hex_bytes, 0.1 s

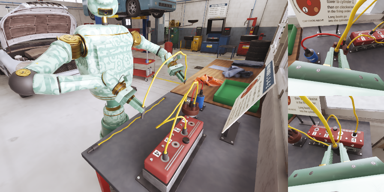R -17 340 527, 75 58 -31, -29 -12 -95, 20. L 266 337 876, 48 55 -69, -86 11 -51, 15. Base. Camera 588, -1 46 89, 100 2 0

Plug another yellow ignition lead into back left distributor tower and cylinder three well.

800800800800800800FFF800800800800800800FF6800800800
